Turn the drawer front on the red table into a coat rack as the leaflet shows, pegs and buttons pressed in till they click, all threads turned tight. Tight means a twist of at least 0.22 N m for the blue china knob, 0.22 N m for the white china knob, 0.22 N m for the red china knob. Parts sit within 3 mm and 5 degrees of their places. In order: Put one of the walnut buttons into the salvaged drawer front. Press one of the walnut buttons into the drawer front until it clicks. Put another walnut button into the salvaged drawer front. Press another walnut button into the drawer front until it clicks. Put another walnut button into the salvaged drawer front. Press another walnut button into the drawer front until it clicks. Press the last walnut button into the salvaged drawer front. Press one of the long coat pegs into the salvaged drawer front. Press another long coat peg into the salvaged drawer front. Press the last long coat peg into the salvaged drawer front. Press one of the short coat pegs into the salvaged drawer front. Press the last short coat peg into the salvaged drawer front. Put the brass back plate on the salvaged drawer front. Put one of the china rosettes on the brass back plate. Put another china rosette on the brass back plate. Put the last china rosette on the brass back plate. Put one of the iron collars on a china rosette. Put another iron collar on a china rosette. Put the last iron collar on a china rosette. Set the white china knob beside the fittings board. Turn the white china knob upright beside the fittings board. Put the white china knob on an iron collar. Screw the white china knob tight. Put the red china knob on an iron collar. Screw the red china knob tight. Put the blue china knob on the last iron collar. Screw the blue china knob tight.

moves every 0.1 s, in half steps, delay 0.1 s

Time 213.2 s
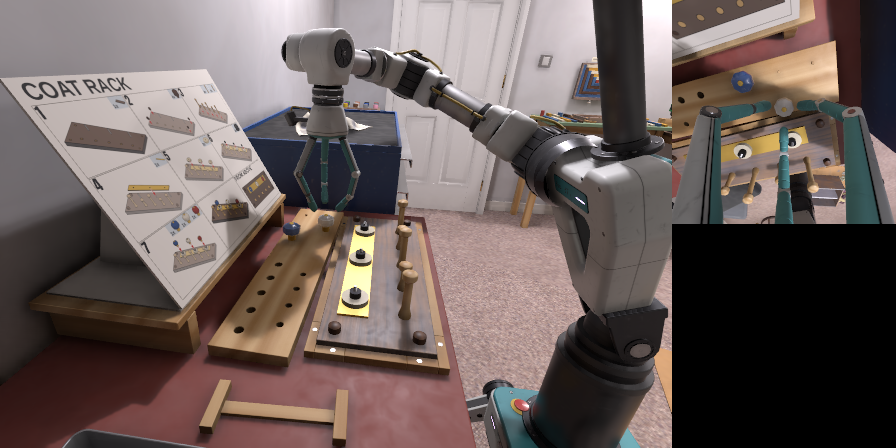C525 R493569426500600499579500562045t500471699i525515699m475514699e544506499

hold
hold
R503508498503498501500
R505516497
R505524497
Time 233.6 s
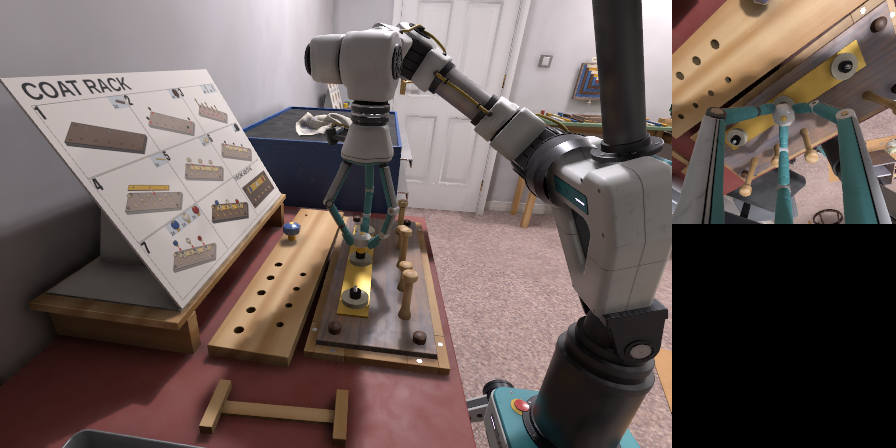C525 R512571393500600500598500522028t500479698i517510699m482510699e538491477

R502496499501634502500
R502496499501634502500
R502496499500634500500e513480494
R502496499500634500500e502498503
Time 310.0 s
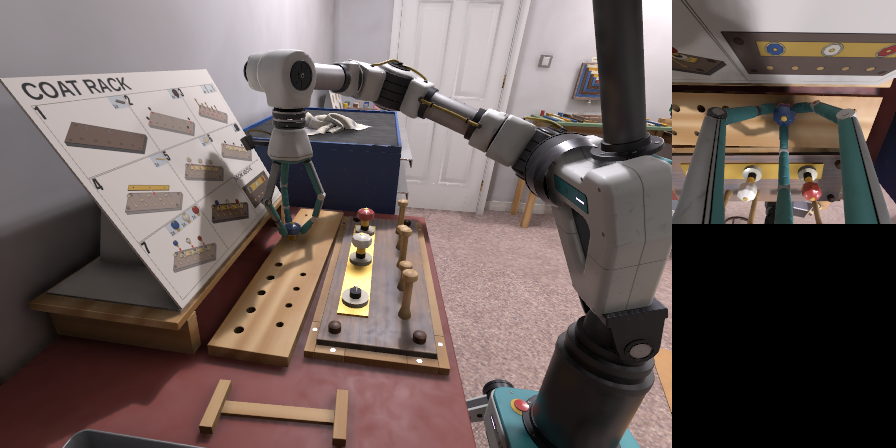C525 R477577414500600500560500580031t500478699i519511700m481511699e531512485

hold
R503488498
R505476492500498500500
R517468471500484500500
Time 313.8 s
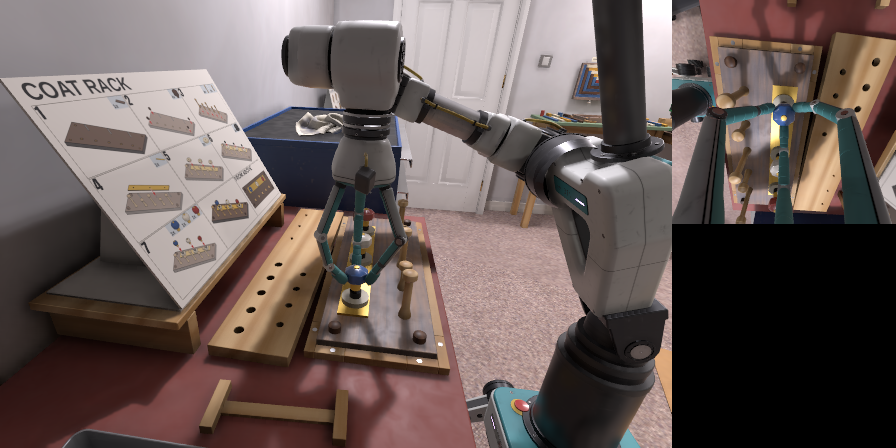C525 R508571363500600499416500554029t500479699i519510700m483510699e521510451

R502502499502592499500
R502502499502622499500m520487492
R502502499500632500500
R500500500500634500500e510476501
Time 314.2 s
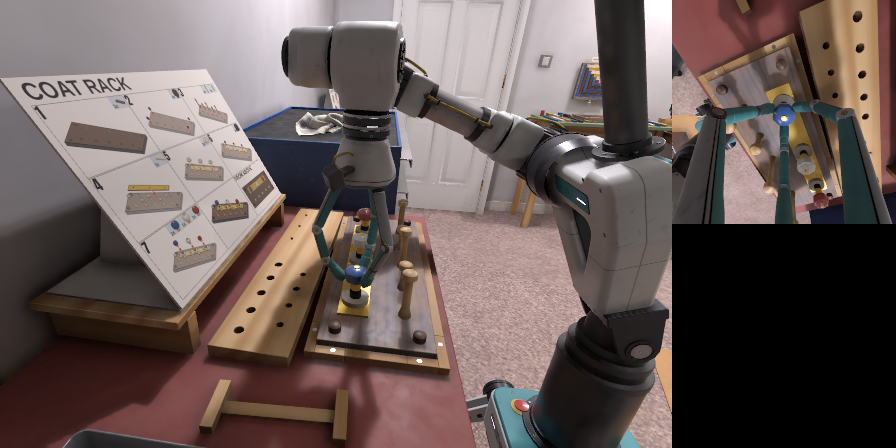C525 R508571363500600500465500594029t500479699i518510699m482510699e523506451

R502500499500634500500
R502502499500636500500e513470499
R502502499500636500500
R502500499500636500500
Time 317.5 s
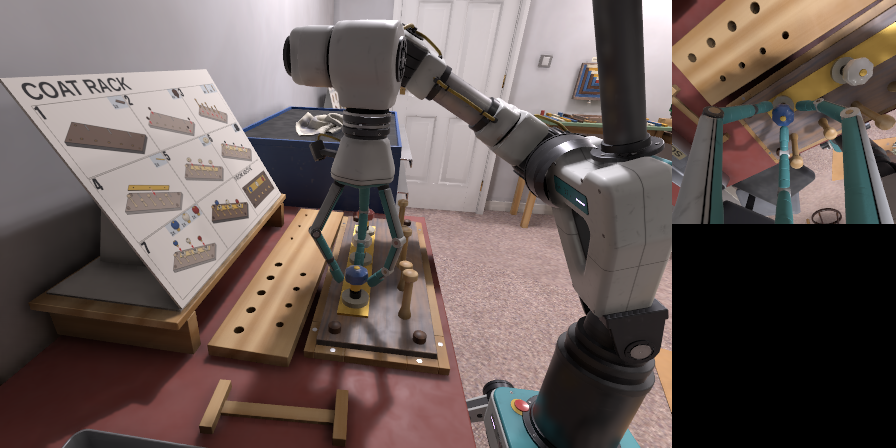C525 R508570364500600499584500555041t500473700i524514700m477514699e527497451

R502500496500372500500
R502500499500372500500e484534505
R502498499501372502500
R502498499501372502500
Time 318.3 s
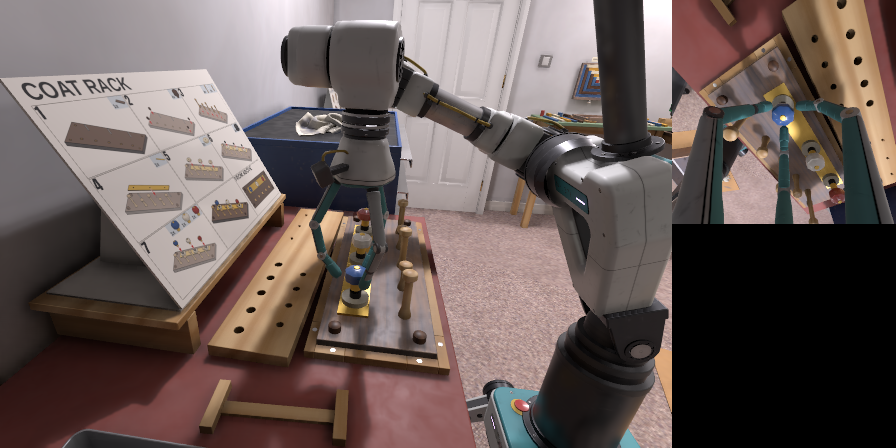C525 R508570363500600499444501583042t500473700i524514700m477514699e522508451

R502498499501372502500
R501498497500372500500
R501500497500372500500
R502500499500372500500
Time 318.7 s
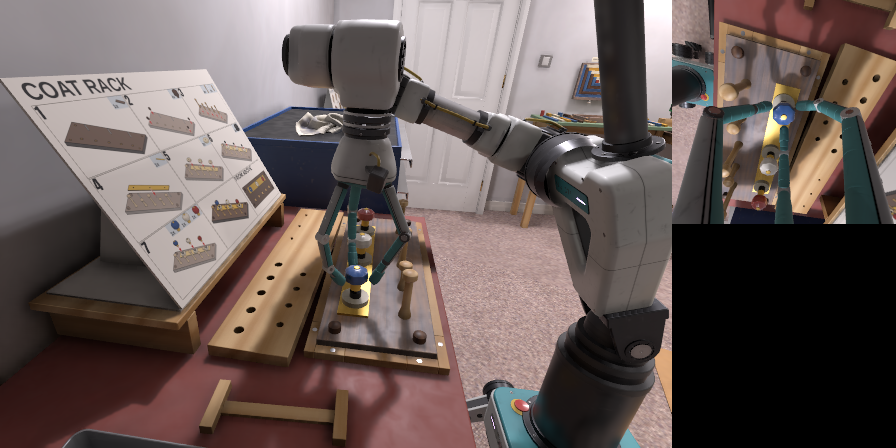C525 R508570363500600499404500528042t500473700i524514700m477514699e521511451

R502498499501380502500t500504500i497498500m502499500e493518497
R503498498501418502500t500506500i495497500m504498500
Rt500506500
R502498496502492499500t500506500i499500500m504498501
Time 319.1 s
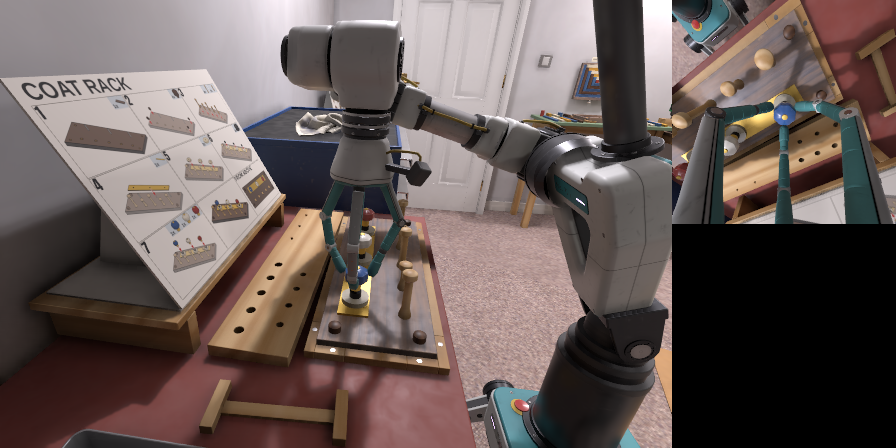C525 R508570363500600499410499456034t500478700i521512700m479512699e520515450

R502498499502512499500t500501499m503498500
R501498497500550500500t500500499m504497500
R501498497500592500500t500506498i493496498m505496498
R502498499500620500500t500514496i485491495m512492495
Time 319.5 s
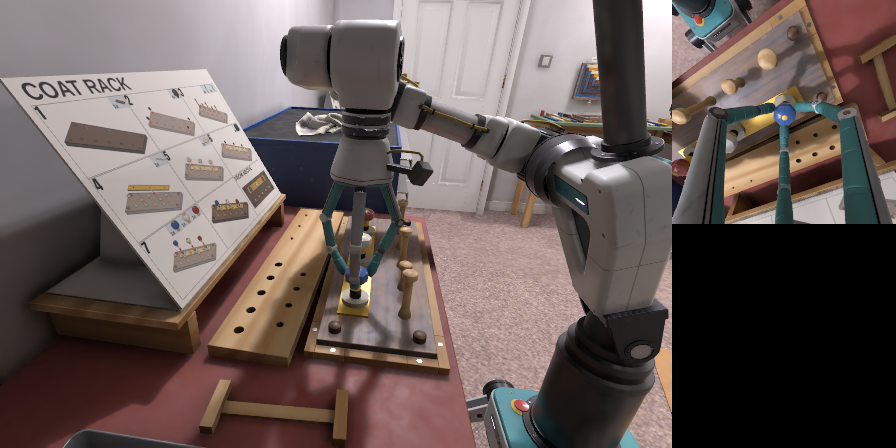C525 R508570364500600500404500471033t500478700i521513700m482511700e520514450

R501498497500632500500t500517495i483490494m514491494
R502498499500634500500m514491495e510476508
R501498497500634500500t500516495i483491494m514490494
R501498497500634500500t500518495i481489494m516488494
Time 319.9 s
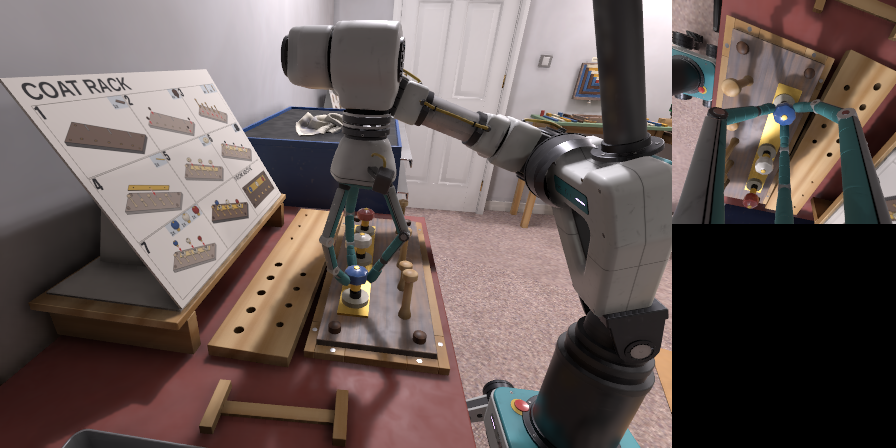C525 R509570363500600500412500548029t500479699i519511699m483511699e522509451

R499498498500634500500t500520494i479488492m518487492
R500498500500634500500t500521494i478487492m520486492e510476505
R500498500500634500500t500520494
R500498500500636500500i479487492
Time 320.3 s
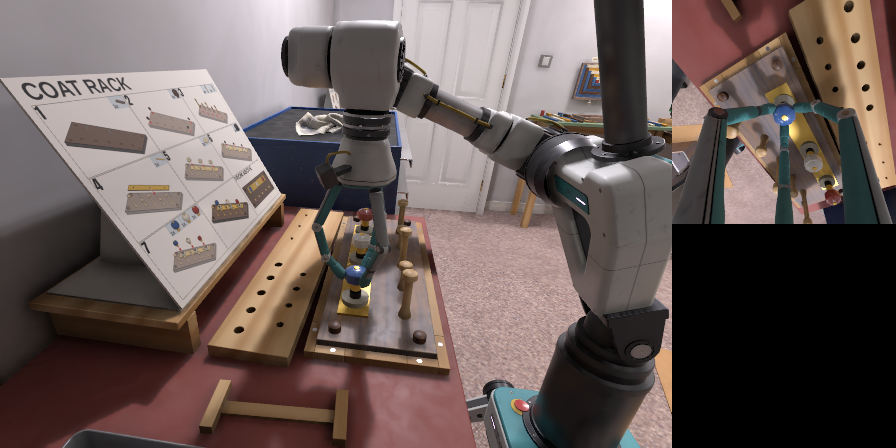C525 R509571363500600500476500597028t500480699i519511699m483510699e523505451

R500498500500636500500e516466504
R500498500500634500500
R500498500500634500500
R500498500500634500500
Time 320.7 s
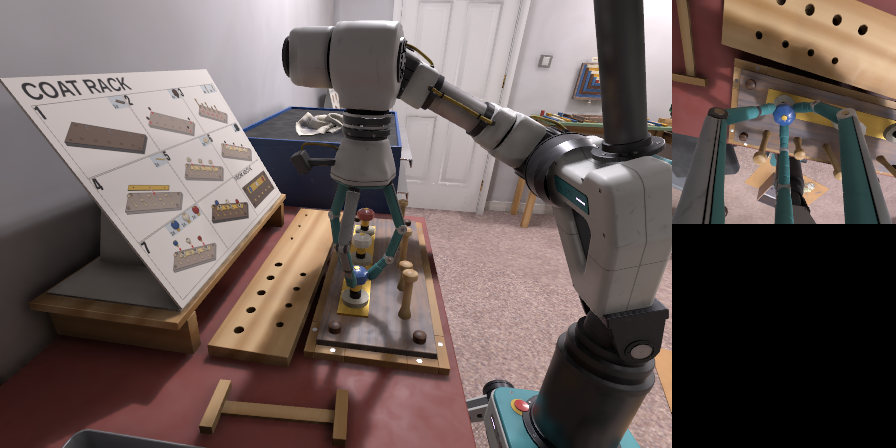C525 R509571363500600499546501589028t500480699i518511699m483510699e526500451

R501498502500634500500
R501498502502634499500e521462497
R501498502502634499500i480486492m520485491
R501498502500634500500
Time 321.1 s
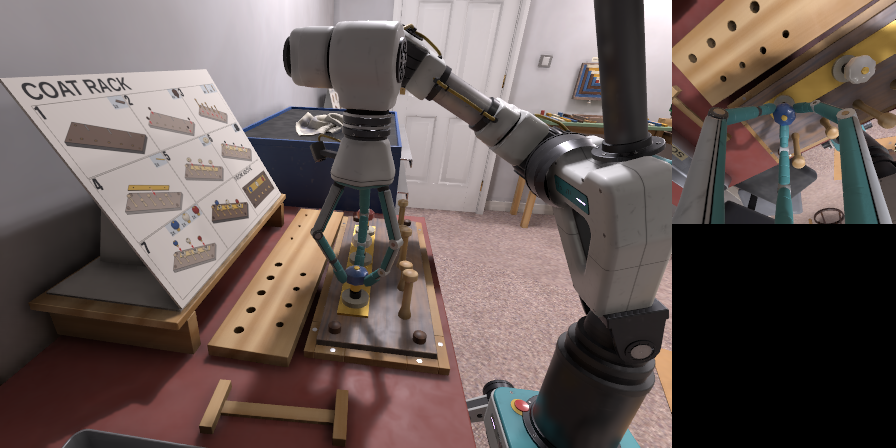C525 R508571363500600499599500516028t500480699i518511699m483510699e530492450

R501498502500634500500
R503498501500634500500
R503498501499634498500e527462486
R503498501499634498500
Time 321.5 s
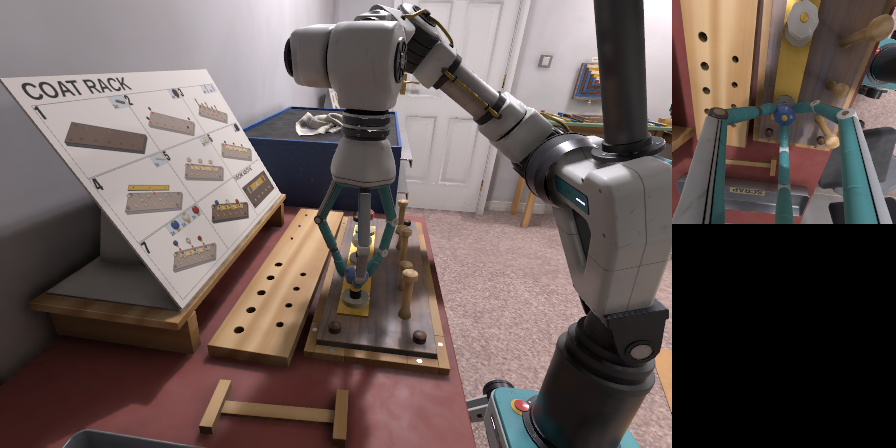C525 R508571363500600500579500438028t500480699i518511699m483510699e535485448

R503498501500626500500
R503498501502588499500
R503498501500546500500
Rt500517495i482486493m518485492
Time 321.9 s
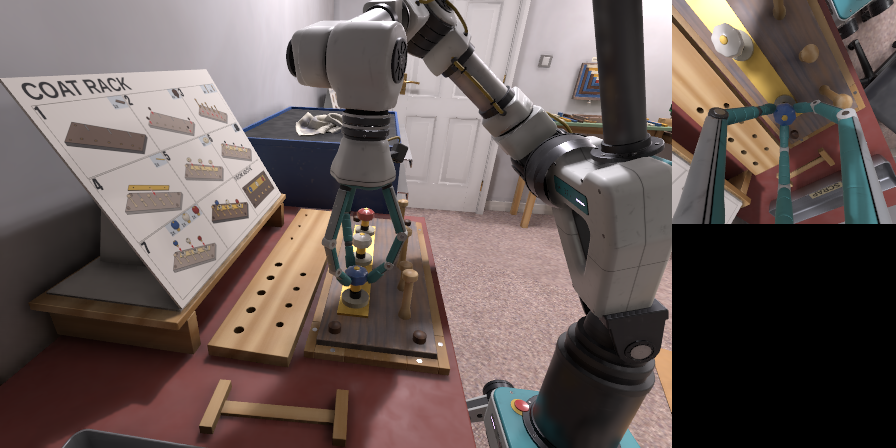C525 R508571363500600500523500403028t500480699i518511699m483511699e539479446

Rt500515496i484487494m515486494
Ri485487494m514487494
Rt500512497i488490496m512490496
R503498501502496499500t500504499i496497499m504497499
Rt500499500i500501500m500501500
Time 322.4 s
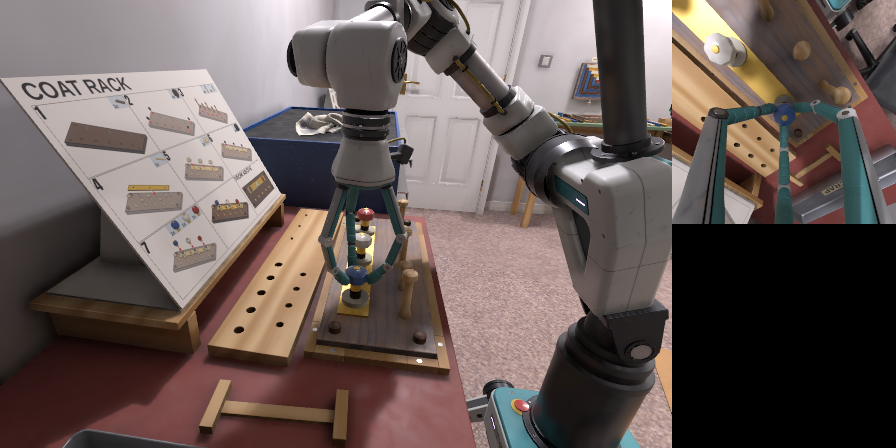C525 R508571363500600499520499402029t500480699i519511699m483510699e539479446

R503498498500494500500i501500500m499500500
R503498498500486500500t500498500i502500500m499500500
R503498498500450500500t500498500i502500500m499500500
R502500499500408500500t500495500i504502500m497502500
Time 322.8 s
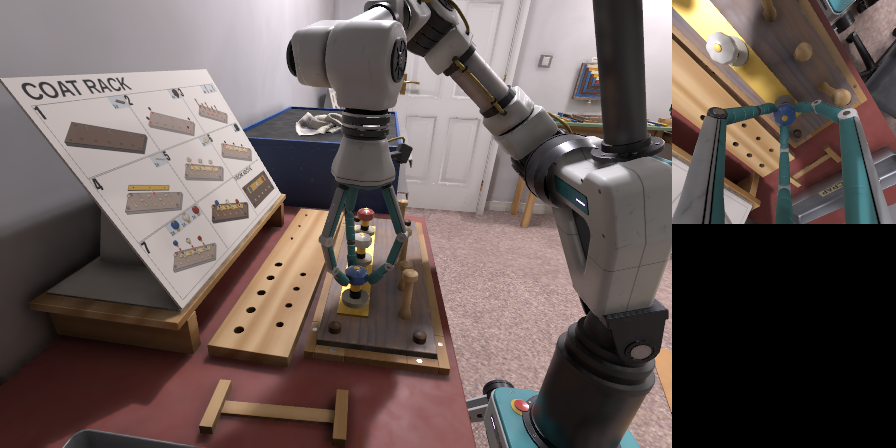C525 R508570364500600500526500403034t500478699i521513700m480512700e538480447

R501500497500380500500i503501500m496502499
R501498497501370502500t500497500e468544512
R502498496501368502500m499500500
R503498498501366502500
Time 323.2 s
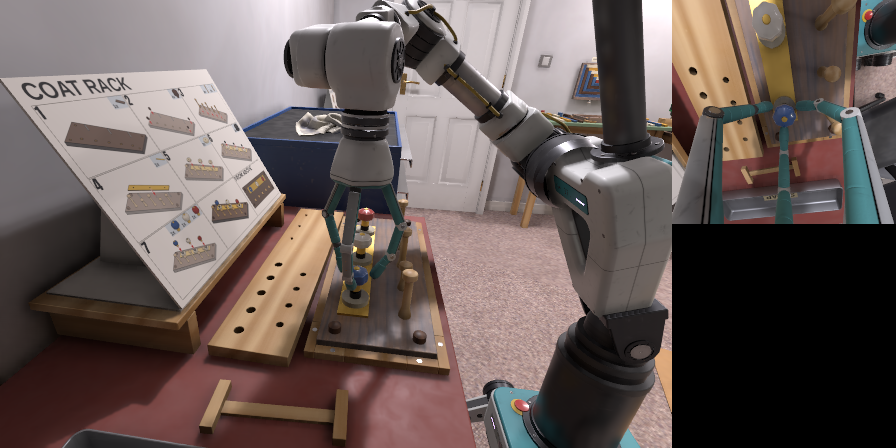C525 R508571363500600499583500444042t500473699i524514700m476514699e533487449

R502498499500366500500
R501498497500368500500e475542508
R501498497501368502500
R503498498501368502500
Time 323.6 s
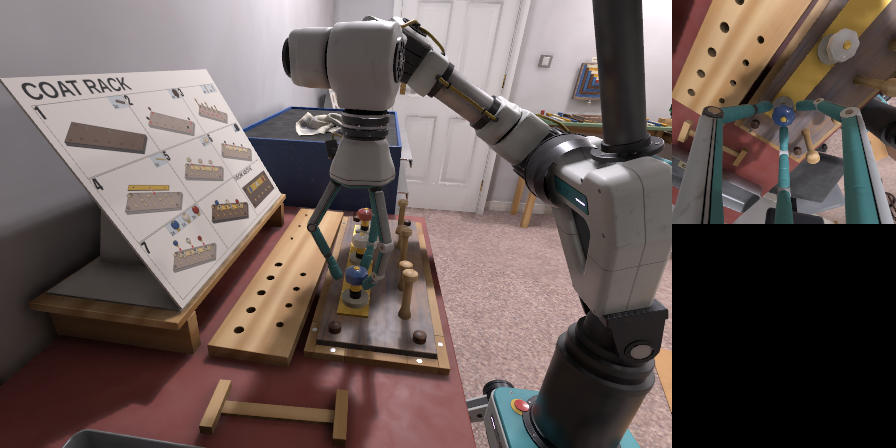C525 R508571363500600499597500523042t500473699i524514700m476513700e529495451

R503498498501366502500
R502498499500366500500e483536506
R501498497500366500500
R501498497500368500500
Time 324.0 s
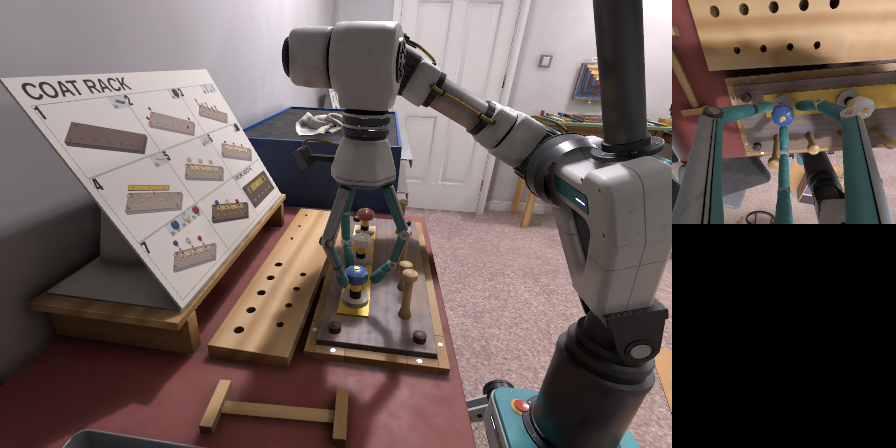C525 R508571364500600500558500582042t500473699i524514700m476513700e526500451

R501500497501368502500
R501500497501366502500
R503498498501366502500
R503498498500366500500e487530498
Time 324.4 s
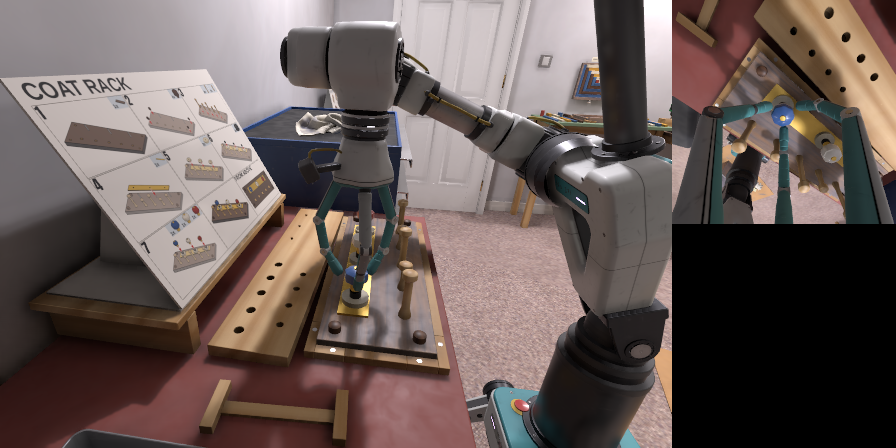C525 R508571363500600500470500595042t500473699i524514700m476513700e523507451

R502498499500368500500
R502498499500368500500
R502498499500368500500
R501498497501366502500
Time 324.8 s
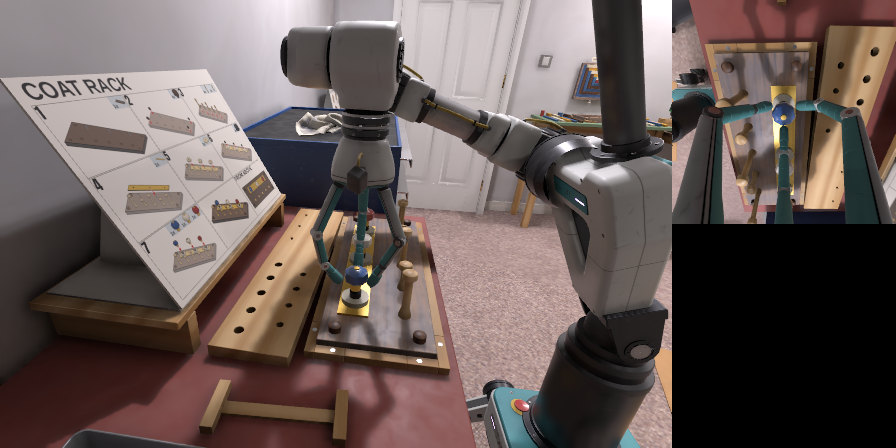C525 R508571364500600499410500543042t500473699i524514700m476513700e521512451

R501498497501366502500e493524500
R502498496501374502500t500503500i497498500m503499500
R503498498500414500500t500505500i495497500m505498500
Rt500505500m505497500
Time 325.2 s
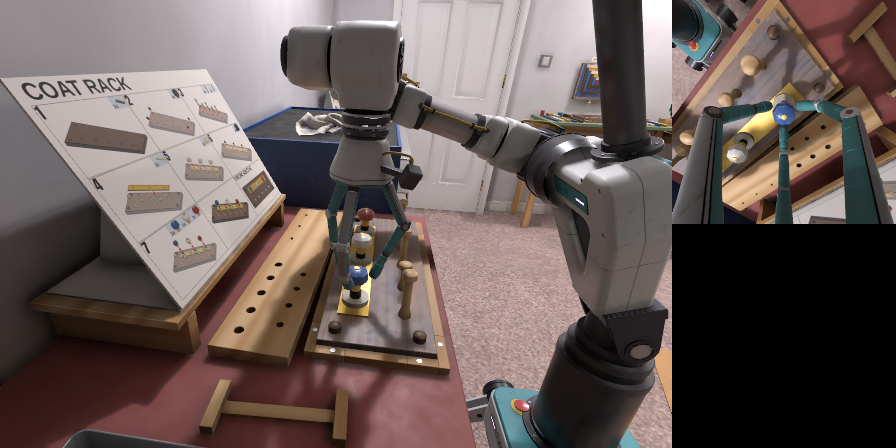C525 R508570363500600499406499466038t500475699i522513700m478513700e520515450

R502500499500492500500t500505500i495497500m504497500
R502498499500510500500t500501500i499500500m504497500
R502498499500550500500t500504499i494497498m505497498
R502498499502592499500t500510497i486492495m513492495
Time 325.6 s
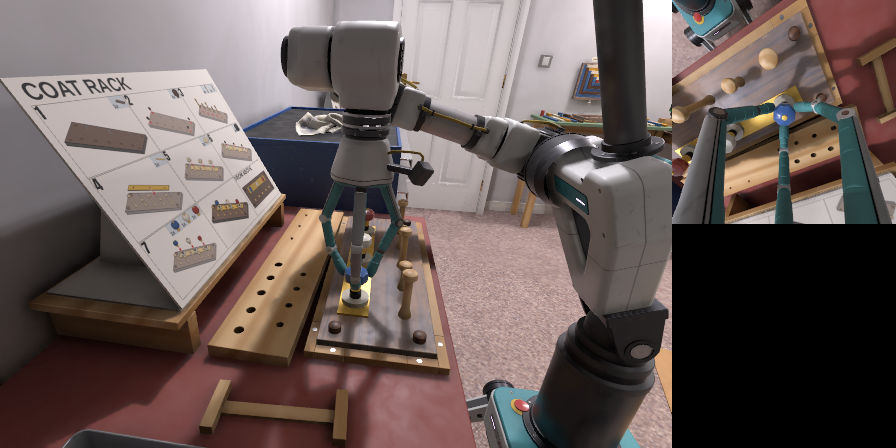C525 R508570363500600499408500461032t500478700i521512700m481511700e520515450

R502498499502622499500t500514496i481490494m516490494e508478505
R502498496500632500500t500513496i481490494m514490495
R501498497500634500500i482491494
R501498497500634500500
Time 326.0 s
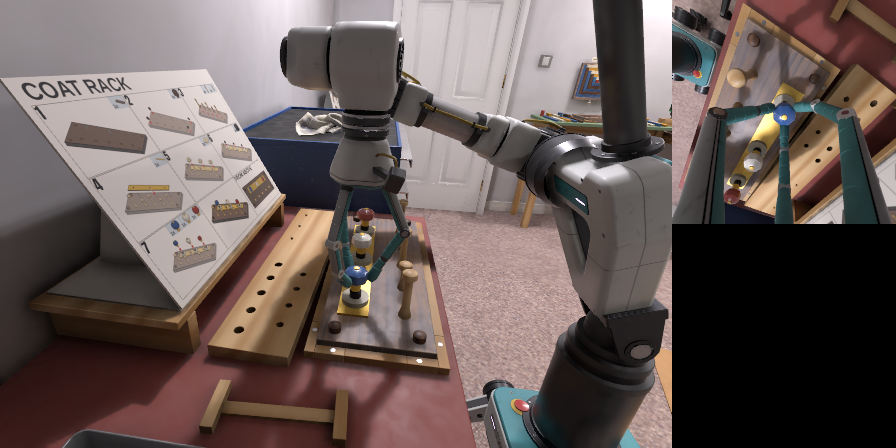C525 R508571364500600500402500521030t500479699i520511700m483511699e521512451

R502498499500634500500i483491494m515491495
R502498499500634500500e509476504
R502498499500634500500t500515495i482489493m517490493
R499498498500634500500t500517494i479488492m519489492
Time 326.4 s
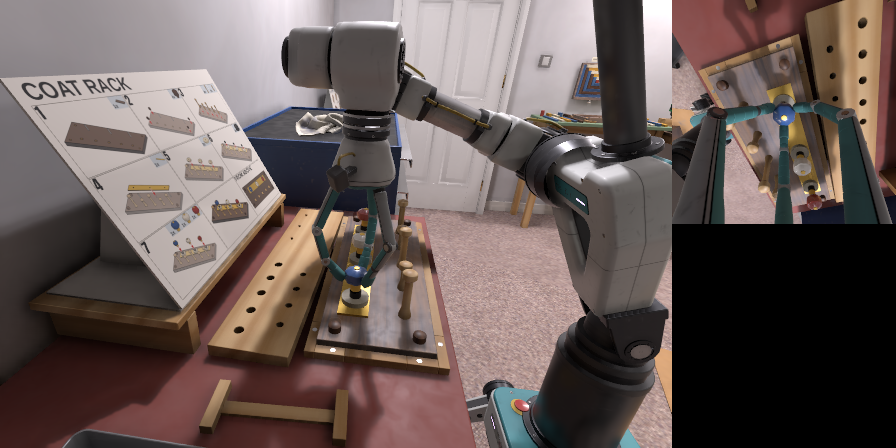C525 R509571363500600500458500591030t500479699i519511700m483510699e523506451

R500498500500634500500t500519494i477487491m522487491e514470503
R500498500500634500500t500518494
R500498500500634500500i479486491
R500498500500634500500m522488491
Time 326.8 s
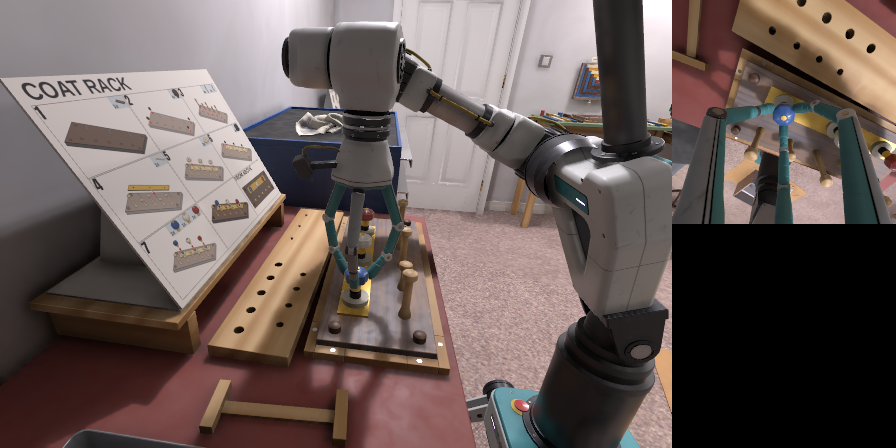C525 R508571363500600500538500592029t500479699i518511699m482510699e525501451

R500498500500634500500e516468500
R500498500500634500500
R500496500500634500500
R500498500500634500500
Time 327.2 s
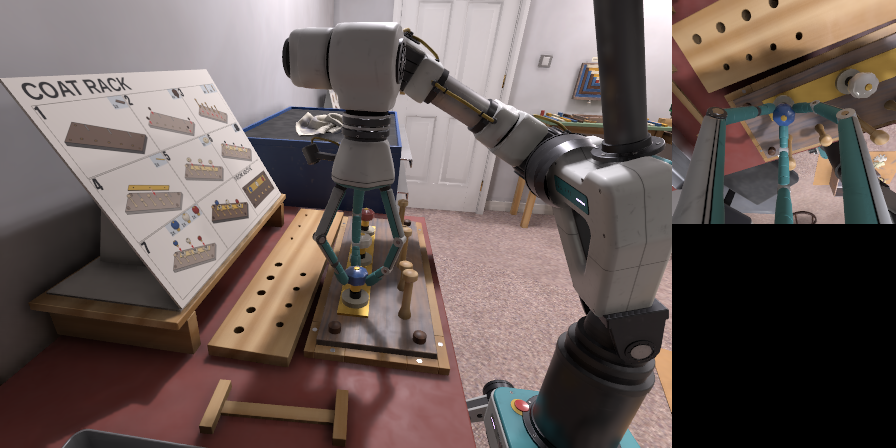C525 R508571363500600499594500534029t500479699i518511699m482510699e529494451

R503498501500634500500e523462491
R503498501500634500500
R503496501500634500500
R503498501500634500500
